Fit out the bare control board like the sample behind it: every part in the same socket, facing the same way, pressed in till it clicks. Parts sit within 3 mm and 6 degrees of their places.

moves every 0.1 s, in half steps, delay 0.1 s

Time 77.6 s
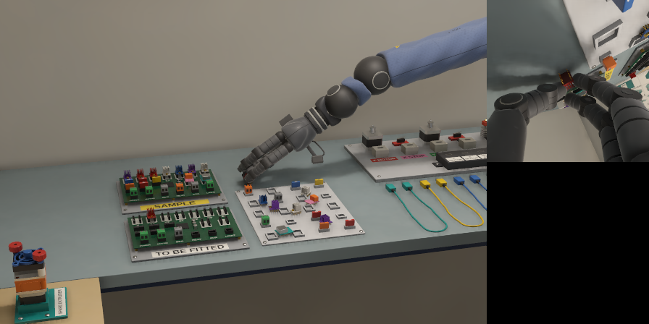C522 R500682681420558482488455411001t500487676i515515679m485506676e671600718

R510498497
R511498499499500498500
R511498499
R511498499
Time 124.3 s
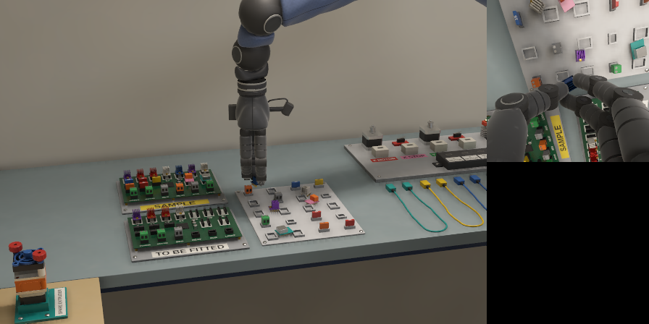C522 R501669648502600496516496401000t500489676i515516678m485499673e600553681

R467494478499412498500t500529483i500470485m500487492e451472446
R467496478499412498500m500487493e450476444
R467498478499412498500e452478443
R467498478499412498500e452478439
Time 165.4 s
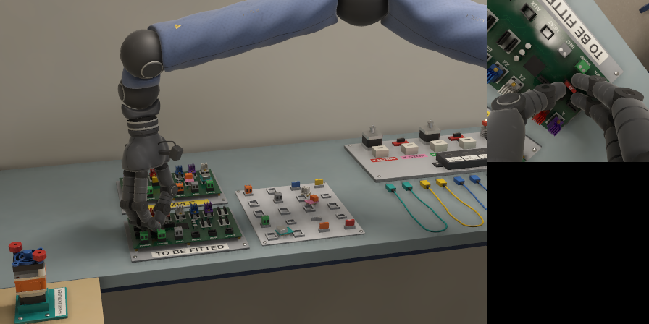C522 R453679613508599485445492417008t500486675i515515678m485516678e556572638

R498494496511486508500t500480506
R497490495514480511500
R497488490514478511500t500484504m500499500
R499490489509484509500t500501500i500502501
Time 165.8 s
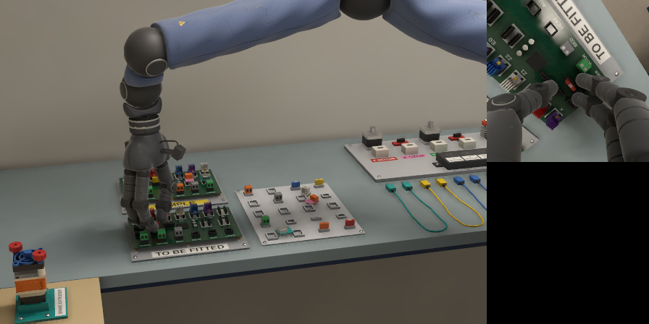C522 R453678613503600492454495412029t500468681i515522680m485517679e557567638

Rt500511497i500500501m500499499
Rt500515496i500499500
R501498497t500511496i500497499
Rt500506498i500497499
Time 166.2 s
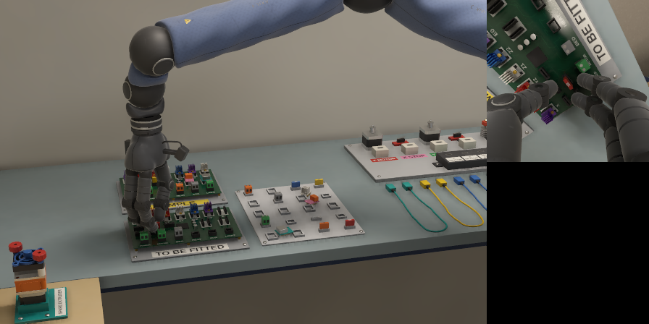C522 R452677612501600495458496409018t500478678i515522680m485516678e558566638

Ri500496499
Ri500496499
Ri500495498
hold
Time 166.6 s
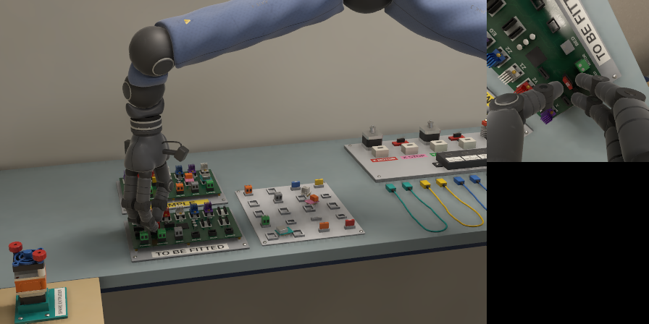C522 R452677612501600495458496409013t500482677i515519679m485516678e558566638

Ri500496498
hold
Ri500499500
Ri500501500
Ri500501501
Rt500505500i500496500m500496500
R502498499
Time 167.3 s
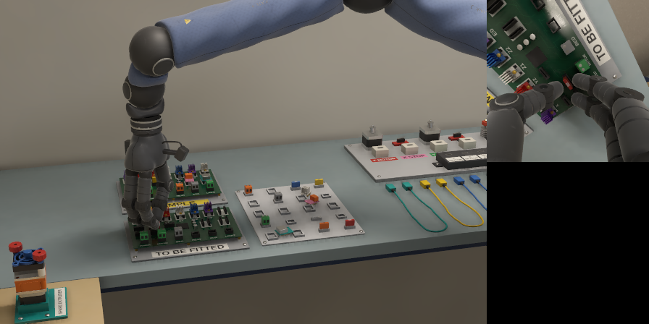C522 R452677612501600495458496409010t500483677i515515678m485515678e558566638

Rt500505500i500495500m500496500
R502498499t500505500i500496500m500495500
R502498499498504501500t500505500i500496500
R503498501495508498500t500504500i500496500m500495500
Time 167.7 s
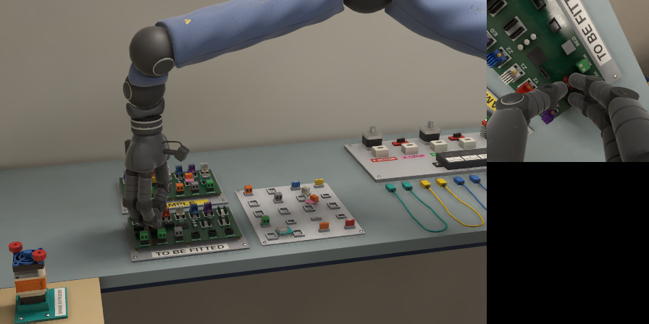C522 R452677612500600495458495410000t500490677i515510678m485510678e558566639

R502498504494510496500t500508496i500494497m500494497
R501500502492512497500t500519489i500484492m500486493
R503500501492514497500t500529482i500476487m500479488
R504500503492514497500t500524486i500479490m500482491
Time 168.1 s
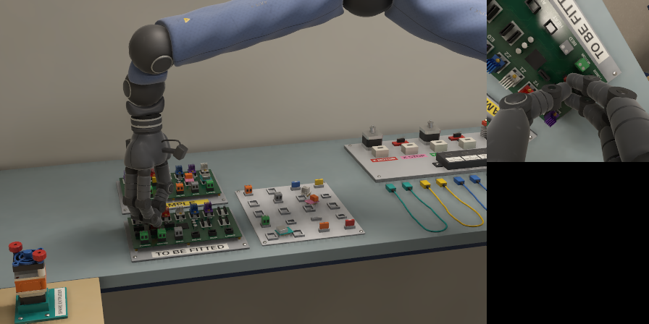C522 R452677613502599489450491414000t500497673i515505676m485505676e559568641

R503502501492512497500t500520488i500483492m500484492
R502506499495508498500i500482491m500483492
R501508497497506499500t500521487i500482490m500483491
R503514496t500522486
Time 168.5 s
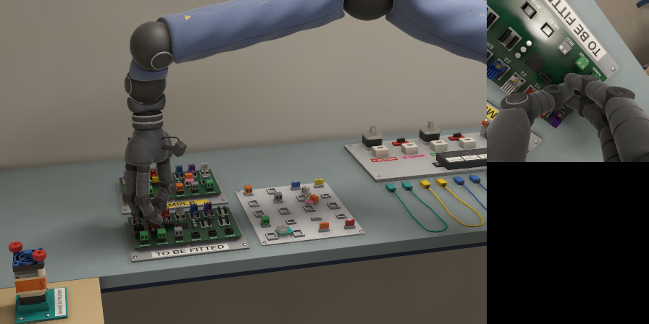C522 R453677614502599484444488418000t500497673i515505676m485504676e559571643

R503520496i500481490m500482491
R503526496t500523485i500480489m500482490
R503532496
R504534498t500524485m500481490
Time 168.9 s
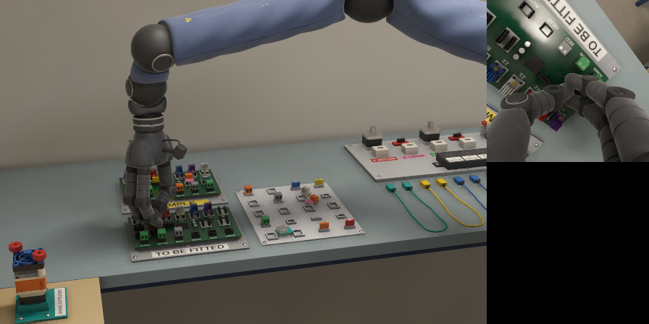C522 R453678614502599484444488418000t500498673i515506676m485504675e559572644

R504538498
R502538499
hold
hold
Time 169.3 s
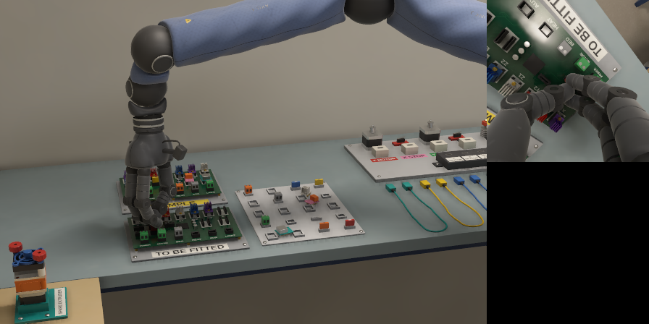C522 R453679614502599483443487418000t500498672i515506676m485504675e559573644

R504516498t500522487i500479490
R504498498t500512493i500487494m500489495
R504494498t500497501i500499500m500502500e500490496
R504492498t500488504i500507502m500508503
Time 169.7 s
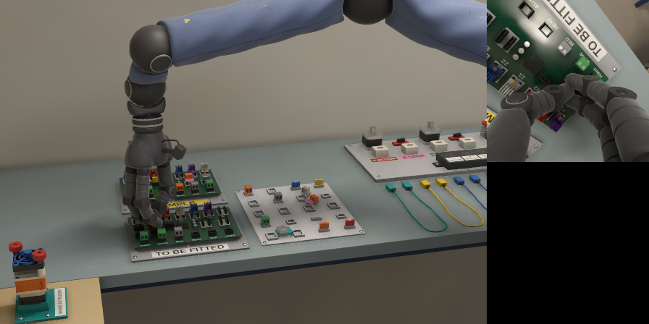C522 R453678614503599484444488418000t500497673i515506676m485506676e559572643

R504482498t500488504i500509503m500508503
R504472500i500509502m500506502
R517462507i500504501
R534464519502498499500i500501500m500501500
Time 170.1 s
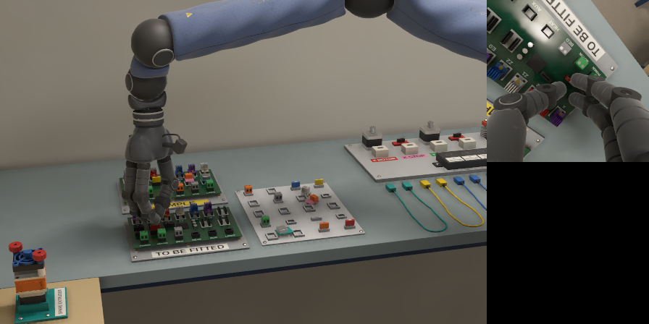C522 R454673615502599484443488418006t500486677i515515678m485513678e561568645

R556470537503496501500i500499500
R573482549503494501500
R587490560503494501500e566478579
R596496564504494498500e572480578
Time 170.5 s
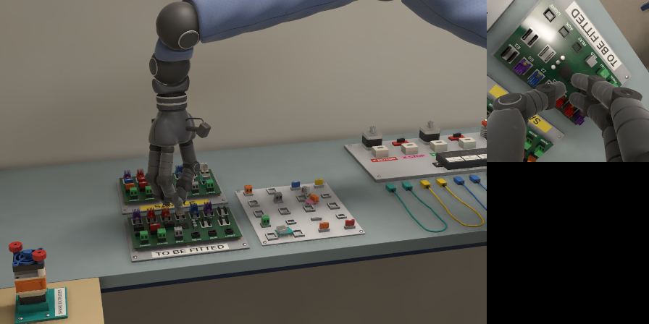C522 R468670625501599487447489416006t500485677i515514678m485513678e573562660

R600496567504496498500e576484578
R601498569502496499500e581490578
R599498569503494501500
R601498569504494500500
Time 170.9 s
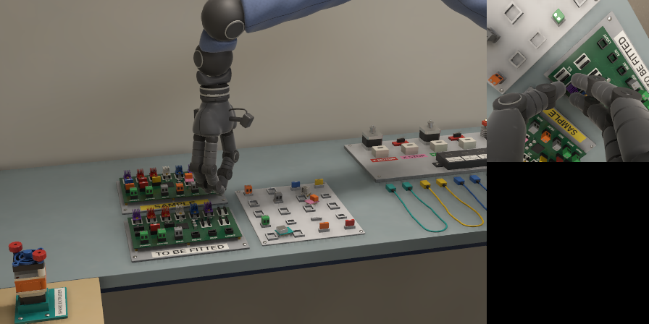C522 R489669640501599489450491414006t500485677i515514678m485513678e592558677

R600498567504494498500
R600496567504494498500e586490556
R600496567504494500500e588490552
R601498569504494500500e592496551
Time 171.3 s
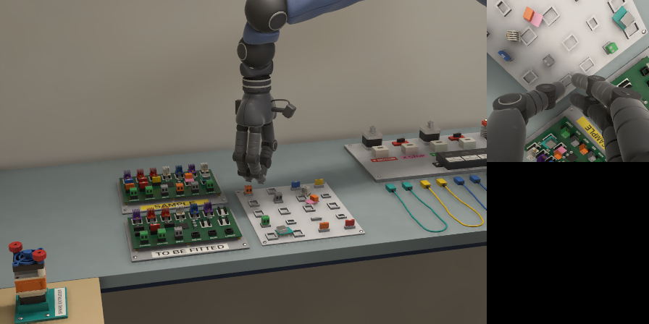C522 R510669655500600492453493412006t500485677i515514678m485513678e612556690

R598498568504494498500e591502549
R595500567504494498500e591504544
R585502559503496501500e583506537
R573508549503496501500e570510530
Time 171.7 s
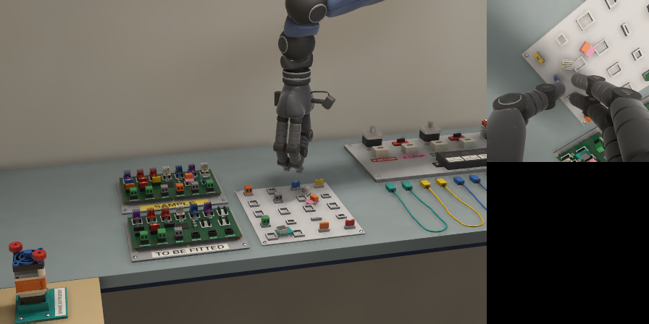C522 R530670669500600494457495410006t500485677i515514678m485513678e632556700

R553514536
R535520521502498499500
R518520509
R505510502
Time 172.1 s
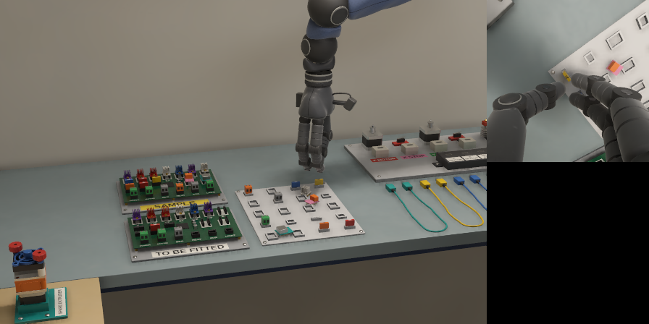C522 R538674675500600495458495409006t500485677i515514678m485513678e640558704

hold
R500498496
hold
hold
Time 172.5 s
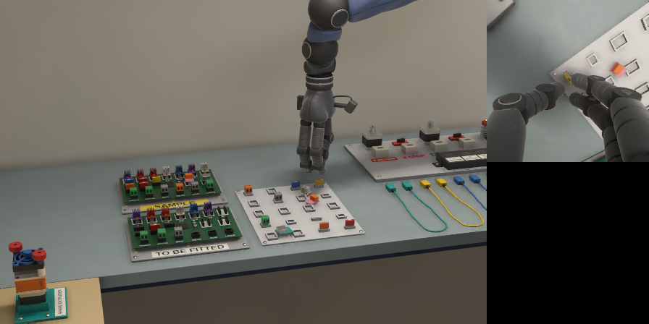C522 R538675675500600495458496409006t500485677i515514678m485513678e640559704

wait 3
R498496496
hold
hold
R501496497
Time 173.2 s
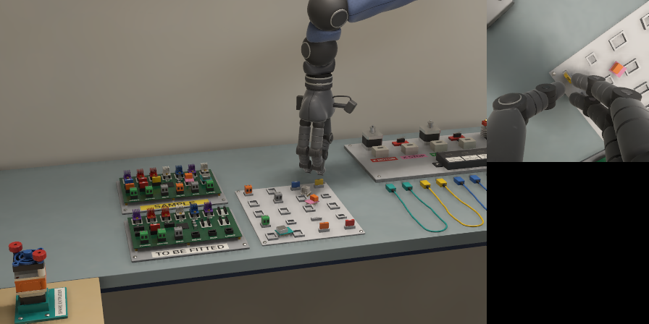C522 R538674675500600495458496409006t500485677i515514678m485513678e640559704

hold
R501502497
R501510497
R500518496499502498500
R500520496
R501520497
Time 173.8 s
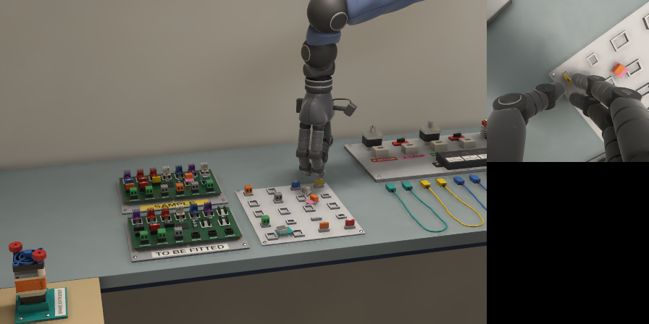C522 R538677674501600495458495410006t500485677i515514678m485513678e638561704

R502516499
R501512497
R501506497
R501502497
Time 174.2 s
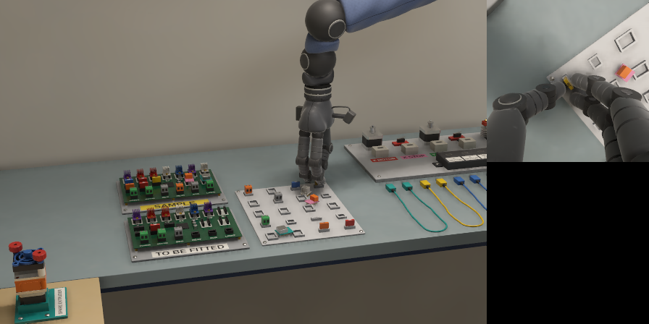C522 R538681674501600495458495410006t500485677i515514678m485513678e638562705

hold
Rt500504500i500496500m500496500
Rt500505500i500495500m500495500
Rt500505500i500495500m500495500
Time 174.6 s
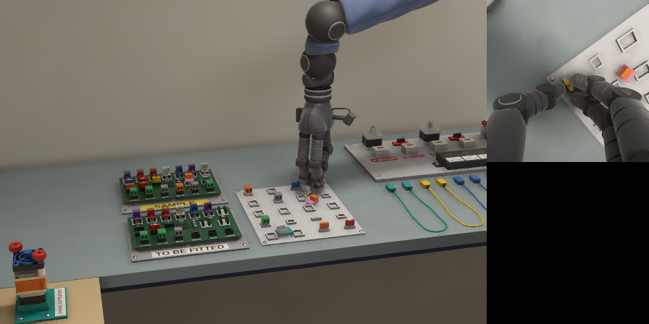C522 R538682674501600495458495410002t500487677i515512678m485512678e638563705

Rt500501499i500498499m500499499
Rt500504498i500497498m500498498
Rt500506497i500495497m500496498
Rt500507497i500494498m500495498
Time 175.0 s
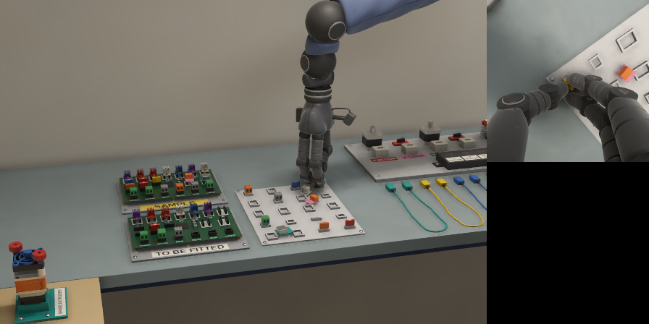C522 R538682674501600495458495410000t500490676i515510678m485508677e638563705

hold
Ri500494498
hold
hold
R499486498t500513494i500488495m500492497
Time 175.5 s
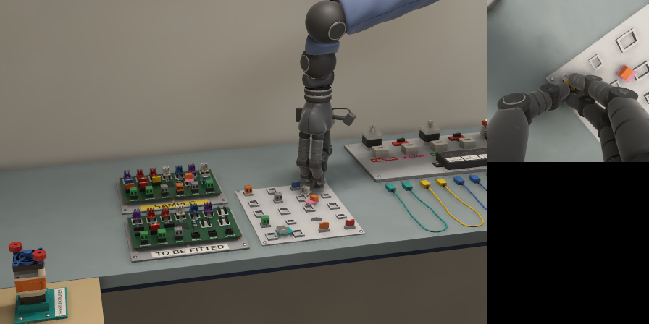C522 R538682674501600495458495410000t500491676i515510678m485505676e638563705

R499472498t500523487i500480490m500484492e502484495
R497462495t500529482i500474486m500480489
R493458490
R474458479m500482490
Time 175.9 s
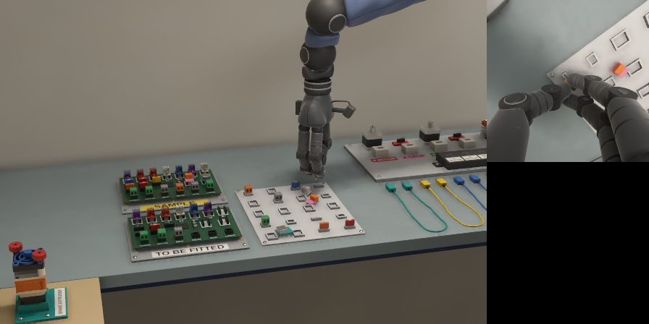C522 R537675674500600495458495410000t500494674i515509677m485502675e638559703

R452458466499502498500t500526484
R429470450496504497500i500474486
R412482439496506497500e409494460
R404492432497506499500e401498453
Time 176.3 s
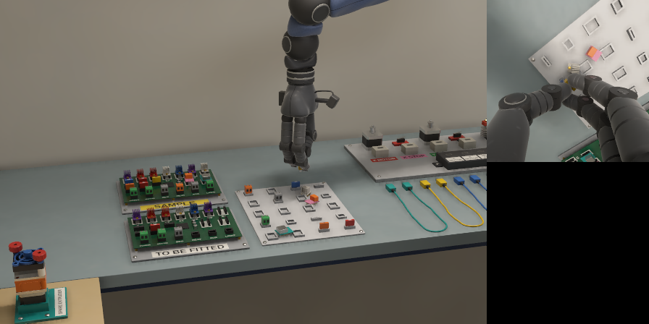C522 R523669665502600493455494411000t500494674i515509677m485502675e624556697

R401496431497506499500e400504451
R401498431497506499500e402514450
R401496431496506500500e405514447
R403498430496506500500e406516441
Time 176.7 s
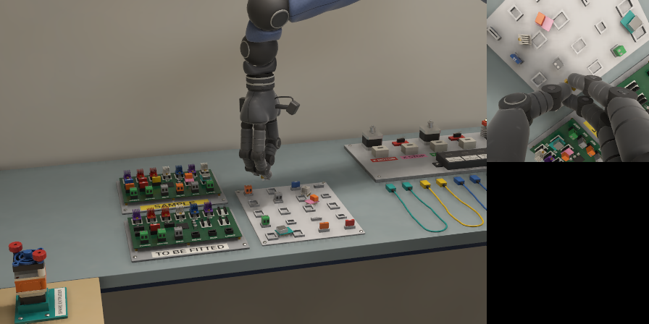C522 R502669651503599490451493413000t500494674i515509677m485502675e603556685

R401496431496506502500e409516438
R403498430498506501500
R401498431498506501500
R402500432496506502500
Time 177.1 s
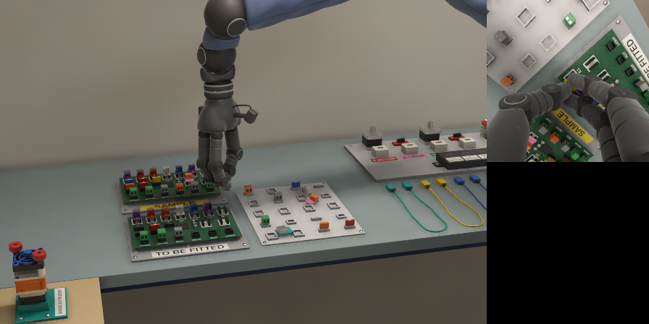C522 R481669636503599488447491415000t500494674i515509677m485502675e584559670

R405500433496506502500
R416506439496504502500e424526422
R429514446498504501500
R451522464
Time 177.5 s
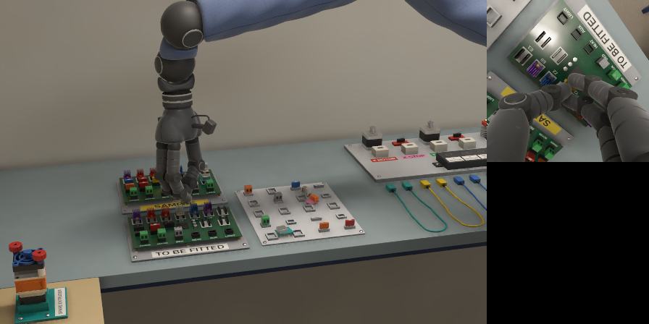C522 R463671624503599485445489417000t500494674i515509677m485502675e568564654

R472528480
R489522492499502503500
R498512496
hold
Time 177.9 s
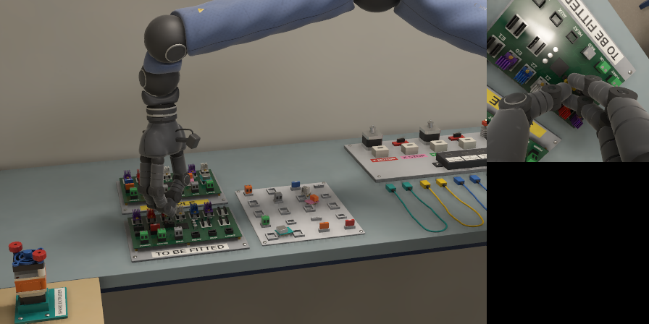C522 R459676621503599484444488418000t500494674i515509677m485502675e565568652

hold
hold
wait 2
R502498499
R503498501t500526485i500473485
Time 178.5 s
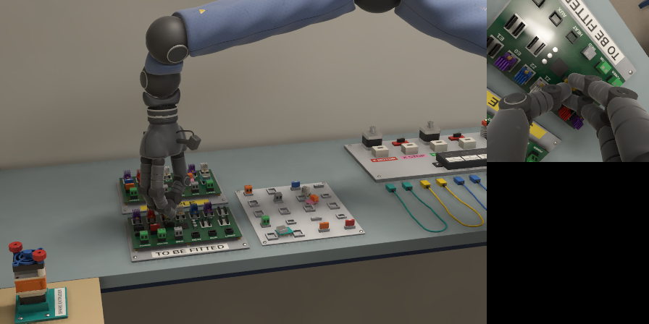C522 R459676621502599484444488418000t500494674i515509677m485502675e565569652

hold
hold
hold
R501500497499498498500
R499502498496496496500
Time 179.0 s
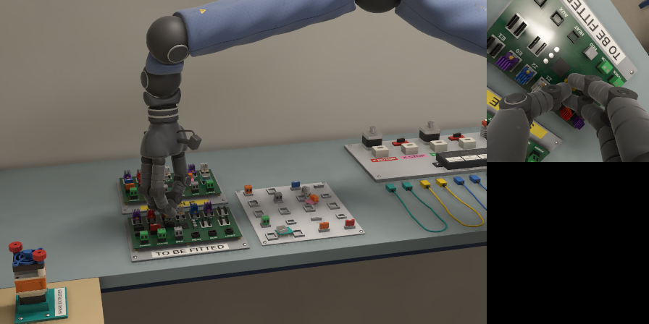C522 R459676621502599484444488418000t500494675i515509677m485502675e565569652

R499504498
R499504498
R501504497
R501506497
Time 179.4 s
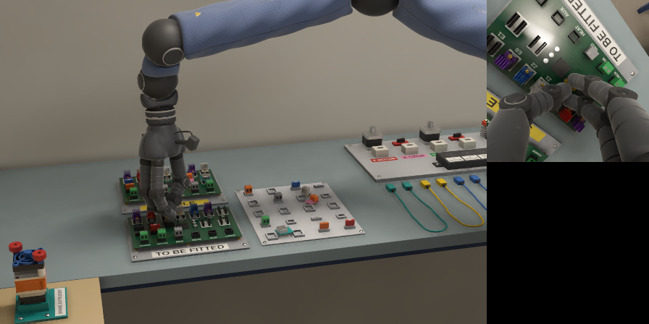C522 R459678622505598482445488418000t500494675i515509677m485502675e564570651

R501510497502500499500
R501512497501500497500
hold
hold
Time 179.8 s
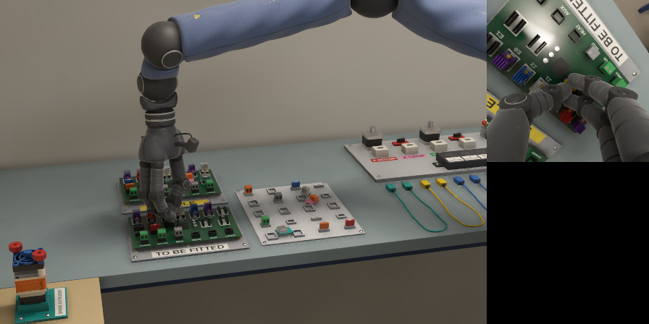C522 R459678622505598482445488418000t500494674i515509677m485502675e563571650

R501502497
R501494497
R503488496
R503486496503500501500
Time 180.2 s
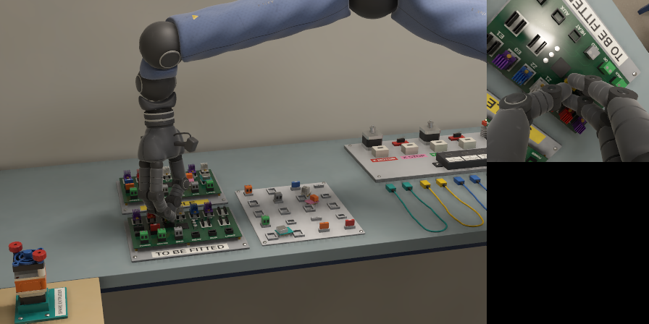C522 R459678622506598482445488418000t500494675i515508677m485502675e563570649

R504488496505502506500
R505494493507504510500
R504496496506504508500
hold
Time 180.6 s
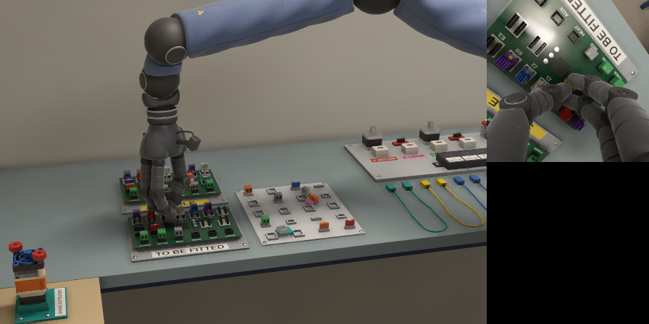C522 R460677621501599486444489418000t500494675i515508677m485502675e566569653

hold
R500500496
hold
hold
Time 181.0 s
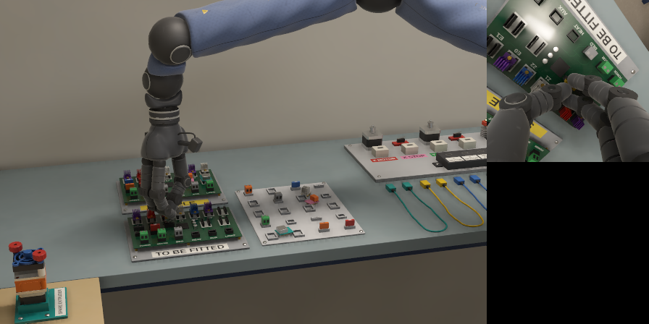C522 R459677621501599486443489418000t500494675i515508677m485502675e566569653

R501498497
R500500496502500499500
R498502496
R498502496
R499504498
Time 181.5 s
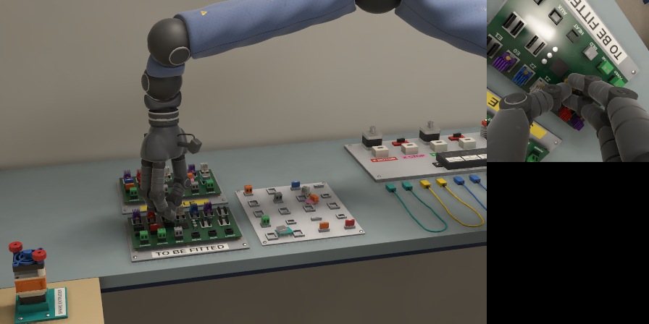C522 R459677621501599487443490418000t500494675i515508677m485502675e565569652

R500506500
R502510499499500498500
R504514498501500497500
hold
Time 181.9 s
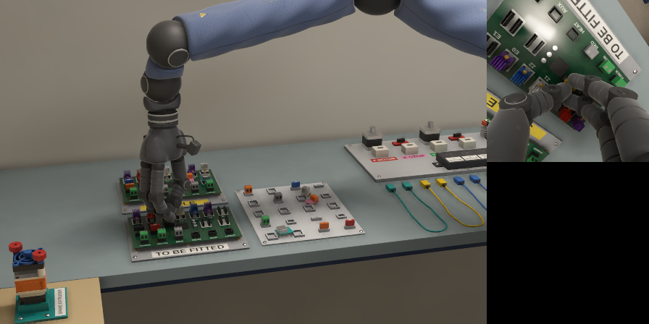C522 R459679621502599486443490418000t500494675i515508677m485502675e564570652

R501510497
Rt500525485i500472484
hold
hold
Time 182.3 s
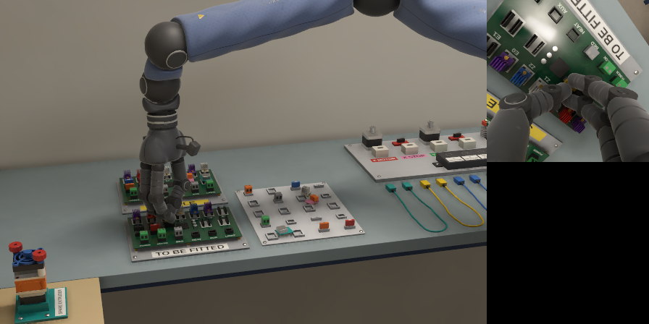C522 R459679621502599487443490418000t500494674i515508677m485502675e564570651

R502514499
R502518499501500497500
R502522499t500527483i500476488
R502524499
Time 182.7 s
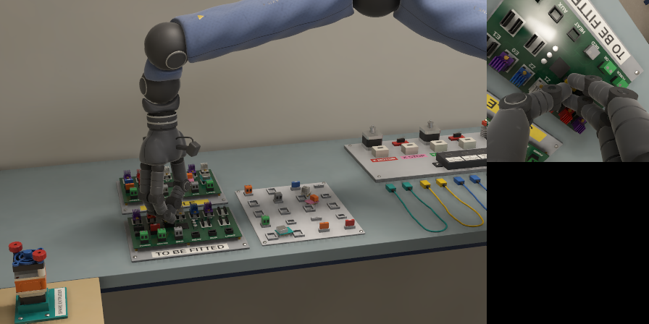C522 R459679621503599487443491418000t500494674i515508676m485502675e563571650

R502522499502500499500
hold
R501520497
Re496506496
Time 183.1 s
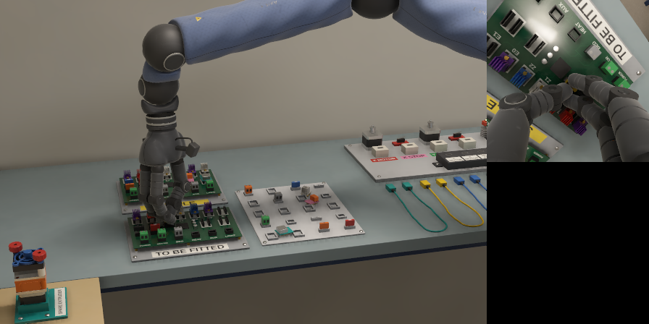C522 R459680621504599487443491418000t500495673i515509677m485502675e563571650

hold
hold
R504524498
R504528498
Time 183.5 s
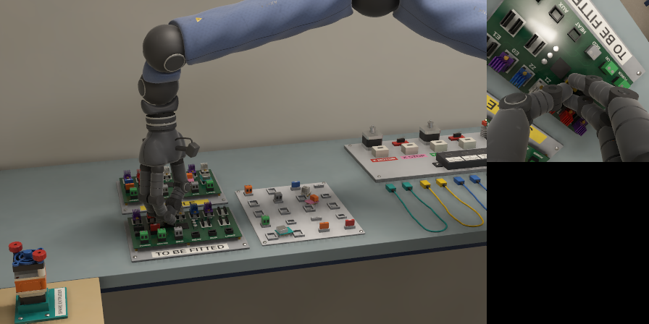C522 R459680621504599486443491418000t500495673i515509677m485502675e563571650

hold
hold
R504508498t500519489i500480492m500486493
R503496496t500507497i500493498m500495498
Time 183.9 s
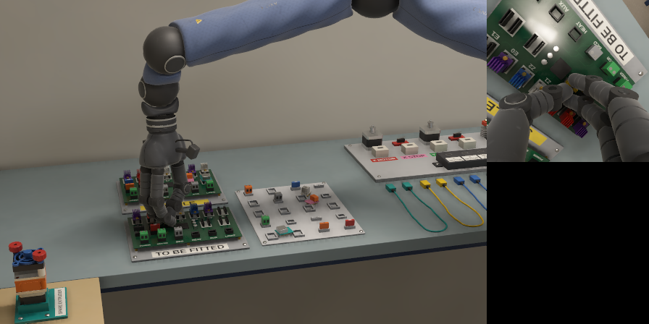C522 R459680621504599486443491418000t500495673i515510677m485502675e563571650

R503496496t500499500i500500499m500501500
R504494494t500498500i500502500m500502500
R504484494t500498499i500502499
R504470496t500501499i500499500m500499500
